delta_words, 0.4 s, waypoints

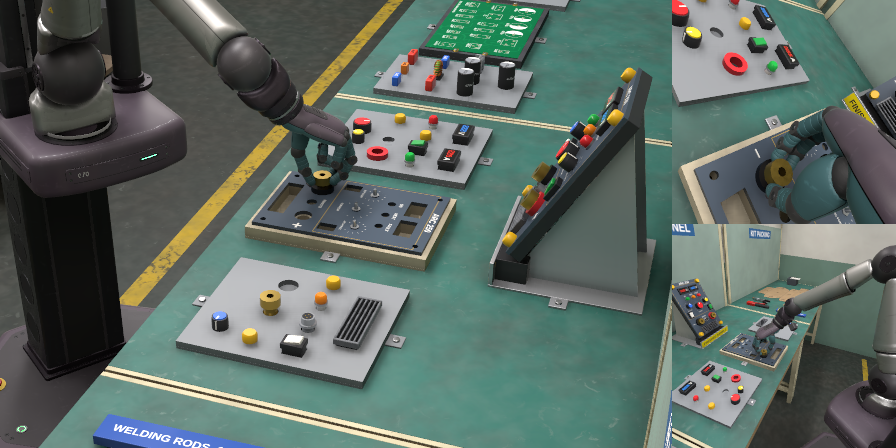R -18 820 1521, 2 100 0, 96 -2 27, 19, tips 14 29 124, 24 63 125, 5 62 125, -10 43 56, -22 42 51. Base. Camera 870, 0 51 86, 100 0 0

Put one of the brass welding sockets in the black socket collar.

R left 1 down 2 cw 36 close 15t502520494i498489497m500491497r500500500l501500500 B500500500
